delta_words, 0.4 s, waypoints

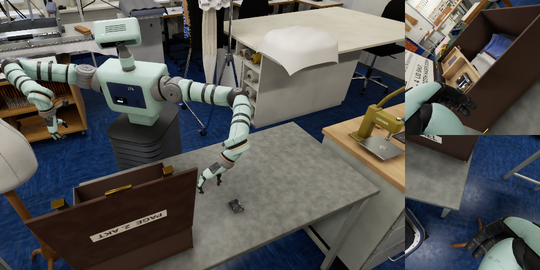R -642 693 952, 11 79 61, -14 62 -77, 34, tips 12 16 104, 18 63 105, 3 63 105. L 17 736 650, 0 100 -1, 91 1 42, 59, tips 13 -4 105, 18 -76 106, 3 -76 105. Base. Camera 935, -1 61 80, 100 2 0

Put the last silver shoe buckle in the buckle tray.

R right 0 open 1t500500500 L right 94 down 62 away 49 ccw 2 open 1t500501500i500500500m500500500 B500500500
